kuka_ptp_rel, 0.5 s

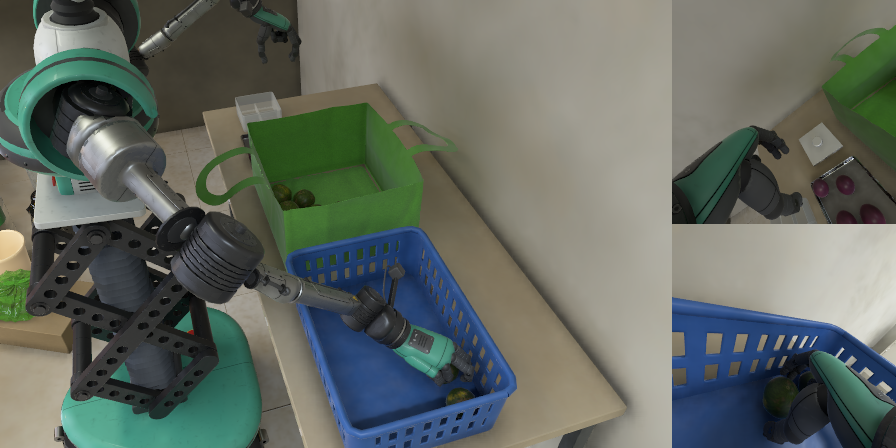R joints 66 63 -109 78 2 -36 136, 541 -474 31, 33 4 -94, 69 -70 21, 68, tips 15 5 125, 24 88 126, 6 88 126, -10 40 66, -21 39 60. L joints 5 40 20 120 44 -89 5, 446 388 268, -1 0 -100, -100 1 1, 57, tips 15 -11 124, 24 -82 126, 6 -83 125, -10 -41 66, -21 -40 59. Torso joints 287. Base. Camera 146 -1065 990, 22 72 -66, 95 -30 0

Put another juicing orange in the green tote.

R: PTP_REL {A1 -0.14, A2 -0.29, A3 0.02, A4 -0.41, A5 -0.02, A6 0.12, A7 0.11}
R: GRIP(49.1)
R: SET_thumb({thumb_x -0.1, thumb_y 11.5, thumb_z 0.0})
R: SET_index({index_x 0.0, index_y -11.4, index_z 0.0})
R: SET_middle({middle_x 0.0, middle_y -12.5, middle_z 0.0})
L: PTP_REL {A1 0.10, A2 0.02, A3 -0.12, A4 -0.08, A5 -0.04, A6 0.01, A7 0.03}
L: GRIP(56.9)
